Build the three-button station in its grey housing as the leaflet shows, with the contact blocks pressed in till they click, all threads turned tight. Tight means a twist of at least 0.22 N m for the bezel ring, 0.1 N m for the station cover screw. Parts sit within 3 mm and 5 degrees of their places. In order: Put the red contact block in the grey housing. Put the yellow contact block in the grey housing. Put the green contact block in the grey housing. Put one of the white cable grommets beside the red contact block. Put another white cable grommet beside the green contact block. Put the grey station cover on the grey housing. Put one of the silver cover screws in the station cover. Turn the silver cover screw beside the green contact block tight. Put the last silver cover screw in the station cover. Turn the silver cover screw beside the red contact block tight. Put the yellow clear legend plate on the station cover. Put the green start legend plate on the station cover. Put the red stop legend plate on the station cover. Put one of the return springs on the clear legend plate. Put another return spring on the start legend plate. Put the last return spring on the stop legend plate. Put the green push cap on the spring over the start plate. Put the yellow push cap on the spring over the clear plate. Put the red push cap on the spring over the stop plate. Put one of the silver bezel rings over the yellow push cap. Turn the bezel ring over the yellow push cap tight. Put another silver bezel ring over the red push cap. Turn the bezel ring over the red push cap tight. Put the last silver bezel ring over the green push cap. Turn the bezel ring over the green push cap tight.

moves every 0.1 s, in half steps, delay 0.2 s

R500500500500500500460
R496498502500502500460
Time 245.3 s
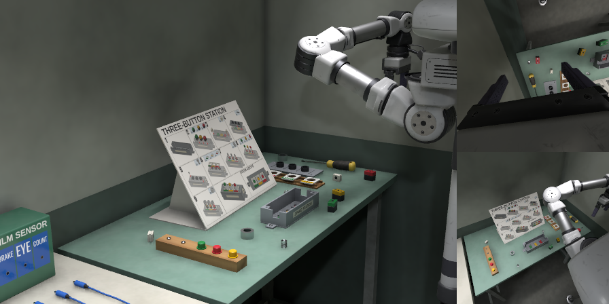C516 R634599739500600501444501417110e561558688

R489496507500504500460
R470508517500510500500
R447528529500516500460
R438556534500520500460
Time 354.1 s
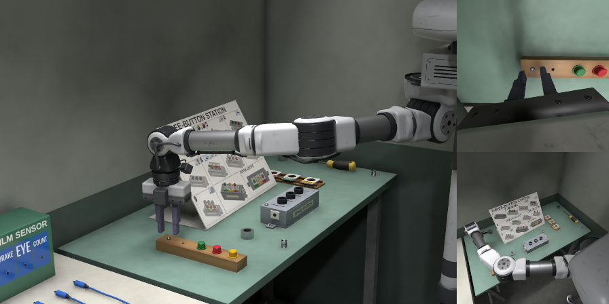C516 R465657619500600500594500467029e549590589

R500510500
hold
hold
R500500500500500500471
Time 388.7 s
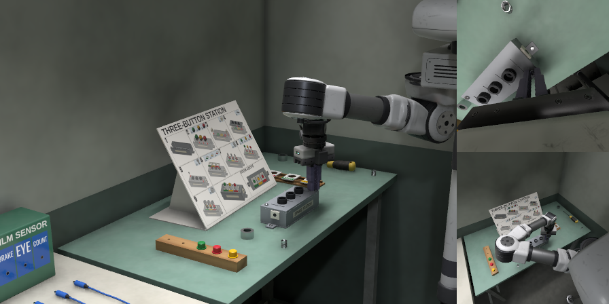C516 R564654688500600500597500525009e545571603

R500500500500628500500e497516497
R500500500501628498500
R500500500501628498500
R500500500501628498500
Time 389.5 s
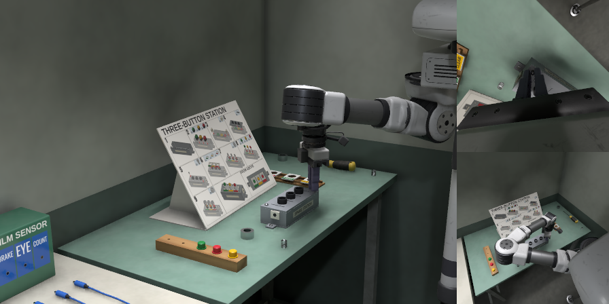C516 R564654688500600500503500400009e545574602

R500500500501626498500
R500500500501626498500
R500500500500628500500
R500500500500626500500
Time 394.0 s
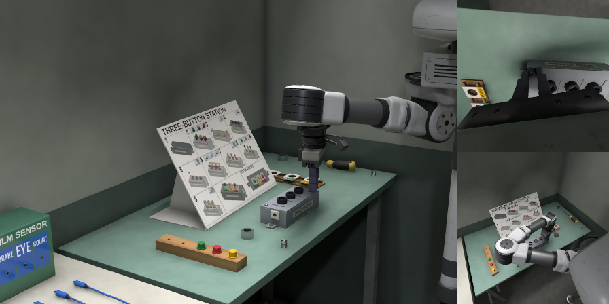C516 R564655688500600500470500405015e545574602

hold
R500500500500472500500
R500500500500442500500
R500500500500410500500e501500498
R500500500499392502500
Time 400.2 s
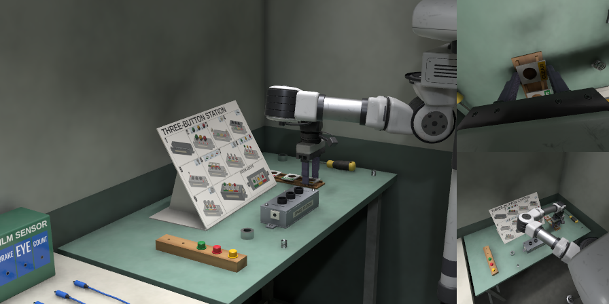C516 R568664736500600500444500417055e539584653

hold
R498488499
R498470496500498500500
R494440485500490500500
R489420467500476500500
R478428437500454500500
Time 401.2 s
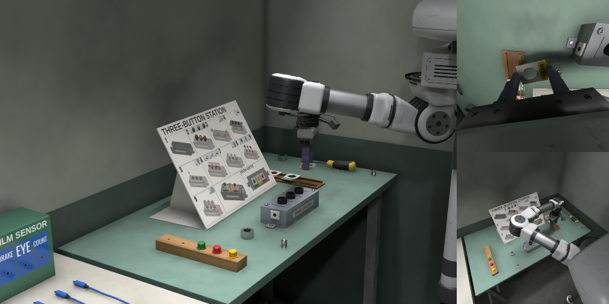C516 R561647714500600501493501400055e539573631

R458500373500408500500
R458500376500408500500
R459500379500412500500
R464500397498424499500
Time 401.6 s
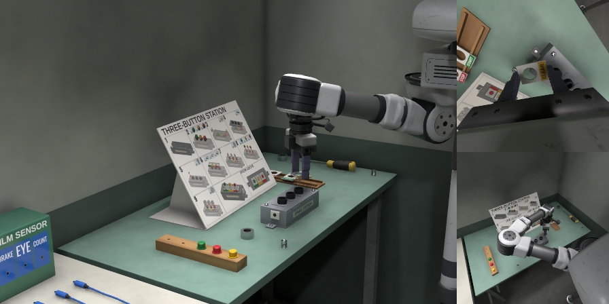C516 R553647692500600501548501412055e546569603

R472502416497440500500
R483508449499462502500
R491516477500482500500
R497518495500494500500
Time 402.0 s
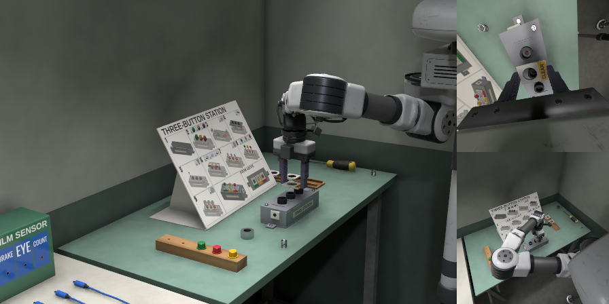C516 R547647674499600501581501441055e555566587

R498516499
hold
hold
hold
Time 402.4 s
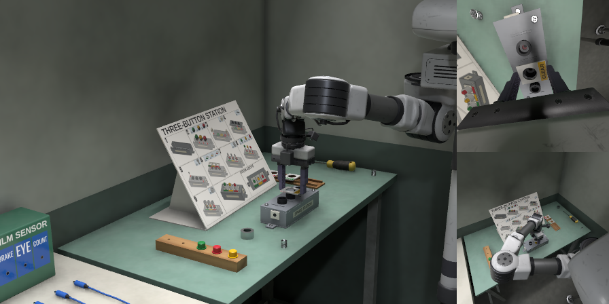C516 R547650673499600501583501444055e555567586

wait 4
R500502500
R500504500
R500506500501500498500
hold
R498504499
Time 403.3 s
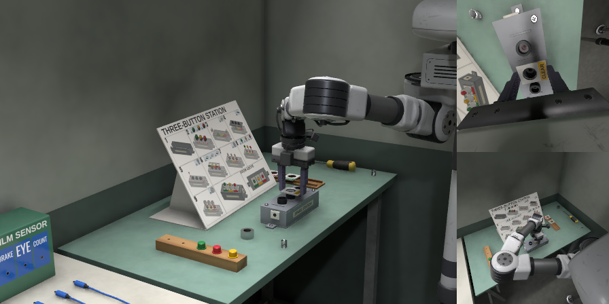C516 R547651673499600501582501443055e555568586

hold
R500504500
hold
hold
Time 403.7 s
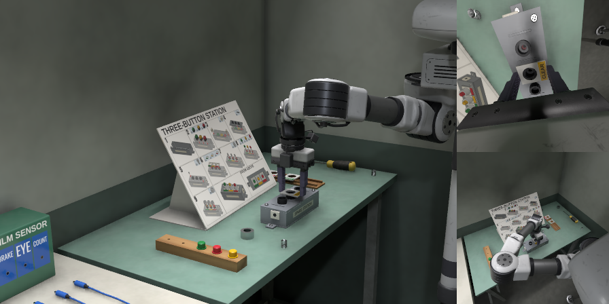C516 R547651673500600501583501443055e555568586

hold
R500508500
R500516500
R500518500
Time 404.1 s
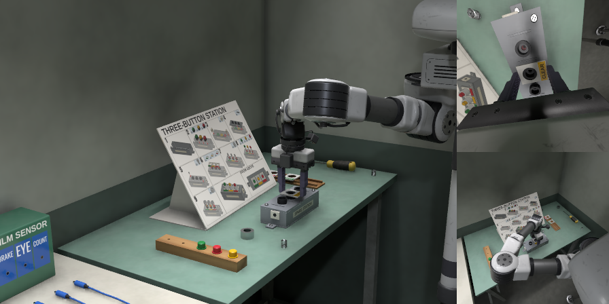C516 R547652673500600501583501443055e555569586

R500512500500500500510
R501506498500500500507
hold
hold
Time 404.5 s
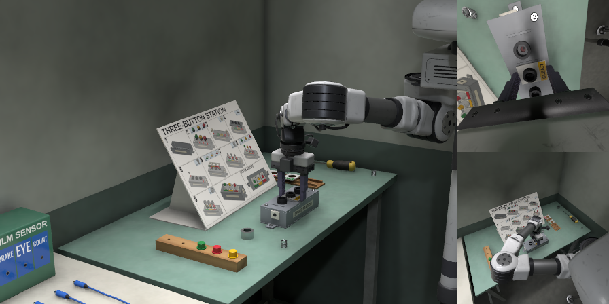C516 R547655673500600501582501443055e554570586

hold
hold
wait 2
R499488502
R500472506500496500500
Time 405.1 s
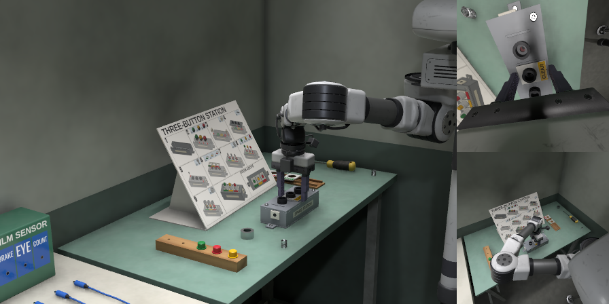C516 R547655673500600501582501443062e554570586

R502450520500486500500
R503438539500474500512
R506452573499456502500
R508476601499438502500
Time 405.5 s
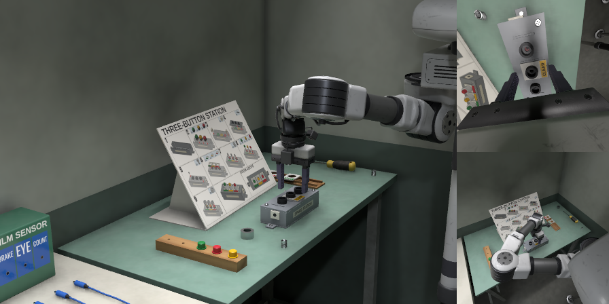C516 R547646677500600501587501451062e554565589

R510494621500426500500
R512498628500420500500
R512500631500418500500e459522633
R512500631500416500500e467534629
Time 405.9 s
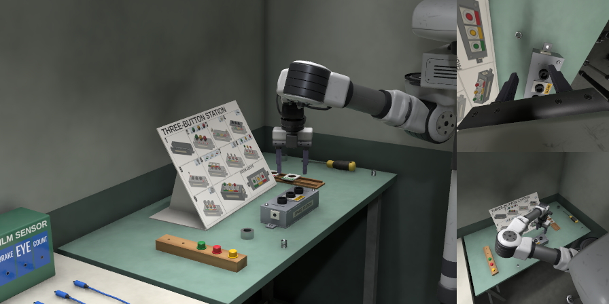C516 R549643700500600501600500498062e545561612

R512502631500416500500e481524631
R511504630499418502500
R512520622499424502500
R510540608502430501500
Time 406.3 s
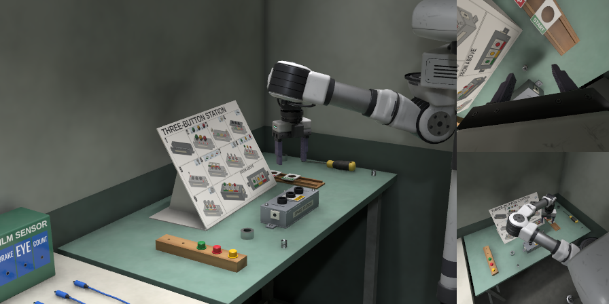C516 R552643727500600499585500553074e541566639

R505562580502448501500
R504570551502466501500
R502558523502484501500
R499534507
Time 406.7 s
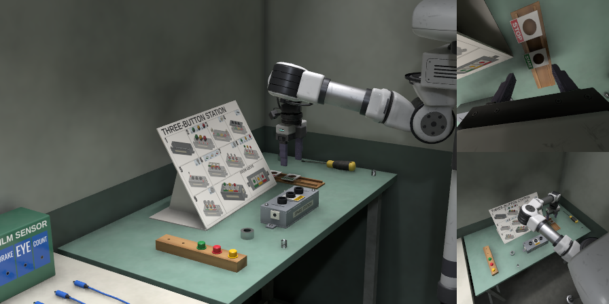C516 R554655745500600499557501582074e542572658

R497514500
hold
hold
hold
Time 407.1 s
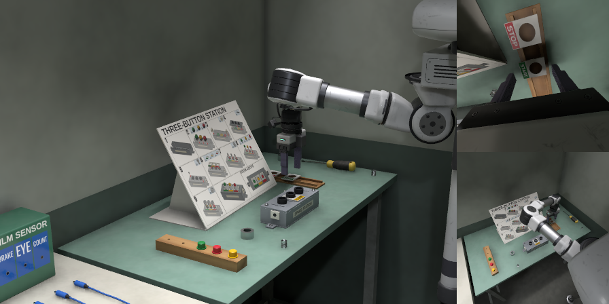C516 R553658745500600500557500582074e542575659

hold
R500508500
R500518500
R500524500
R500524500
R500518500
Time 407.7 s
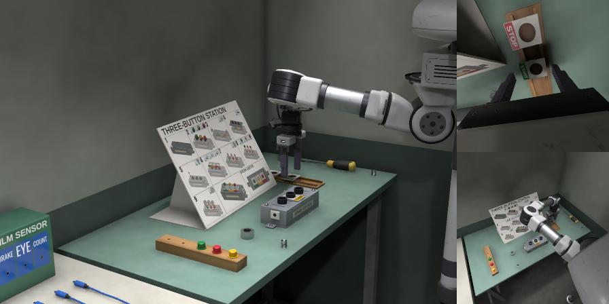C516 R553661745500600500557500582074e542576660

R500510500
R500504500
hold
R500500500500500500477
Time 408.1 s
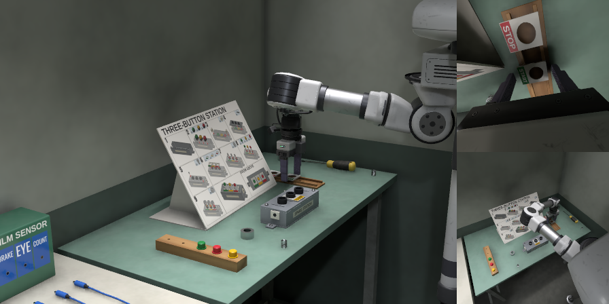C516 R553664745500600500557500582074e542577660

R500500500
hold
hold
hold
hold
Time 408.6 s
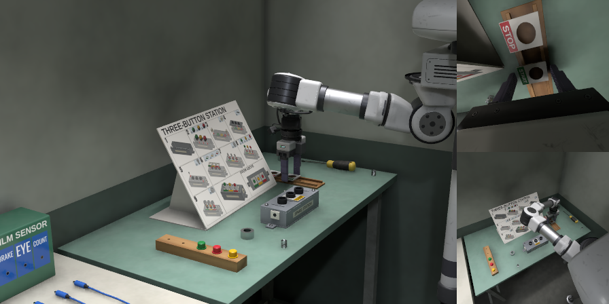C516 R553664745500600500557500582055e542577660

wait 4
R500486500
R500470497500498500500
R497438482500490500500
R494416461500478500500
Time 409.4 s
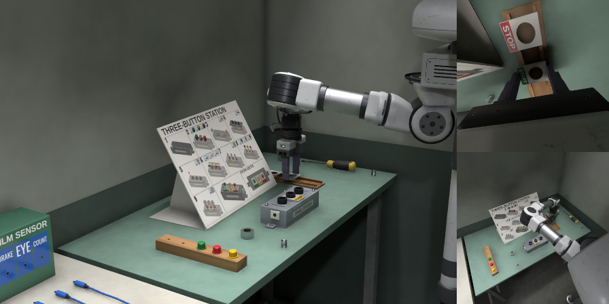C516 R553661745500600500556500583055e542576660

R487424429500460500500
R484452398498444499500
R480480375500432497500e497472377
R479494367500428500500e498494362
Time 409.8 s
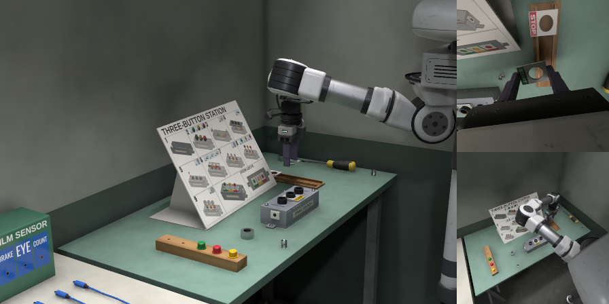C516 R551647732500600500534500594055e541565645

R477500366500426500500e508498363
R477502366498426499500e517506362
R477500366498426499500e528510361
R479500364500426500500e543500366
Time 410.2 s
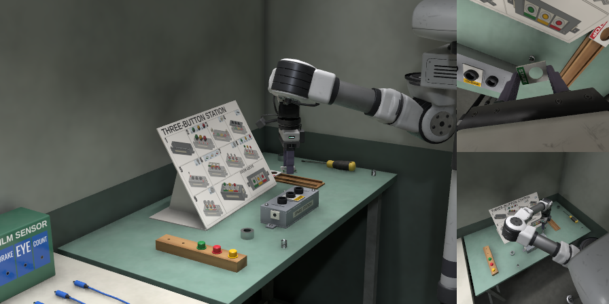C516 R547647705500600501483499598055e543564617

R477500366500426500500e558486373
R479500370500426500500e564496381
R482502385498436499500e559518393
R485502406497448500500e551518418
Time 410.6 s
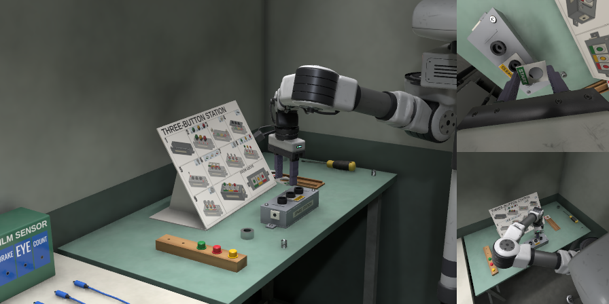C516 R542647677499600501435498576055e554563590

R489508441497468500500
R495514472499484502500
R498518493
R500516497
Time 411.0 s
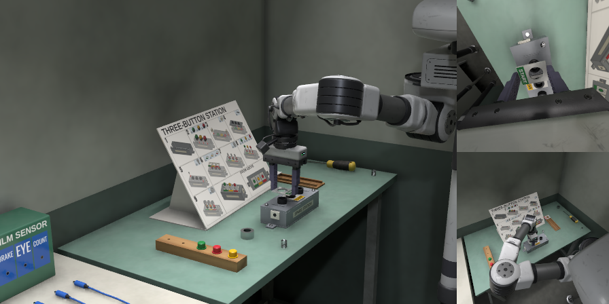C516 R540648663499600500418499557055e561566578

hold
hold
hold
hold
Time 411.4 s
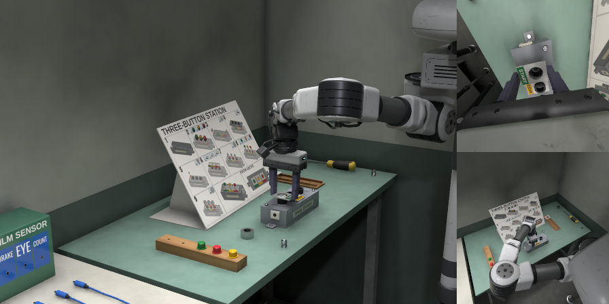C516 R540650663499600500418499557055e561567578

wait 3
R500504500
R500506500
R500506500
hold
R500504500
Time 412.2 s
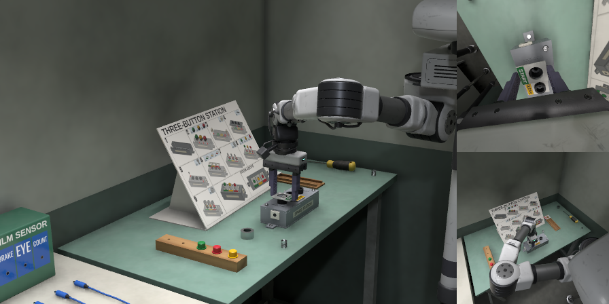C516 R540651663499600500418499557055e561567578

hold
R500504500
hold
R500502500
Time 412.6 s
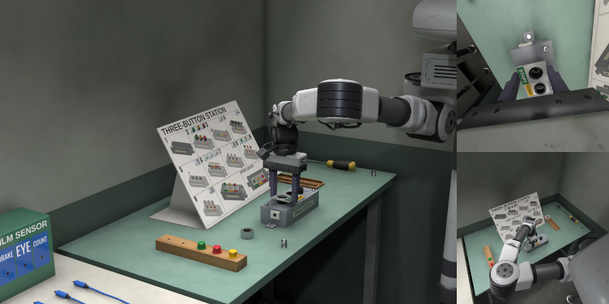C516 R540652663499600500418499557055e561568578

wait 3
R500508500
R500516500
R499518502
R499512502500500500510
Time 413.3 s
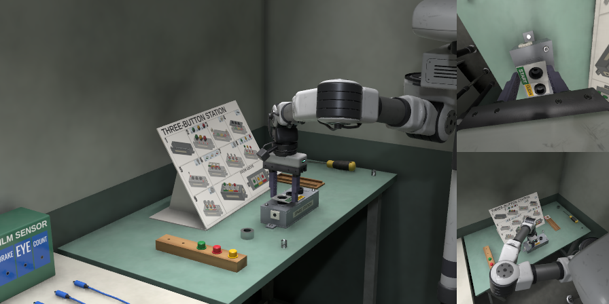C516 R540653663499600500418499557055e560569579

R500504500498500499507
hold
R500502500500500500500
hold
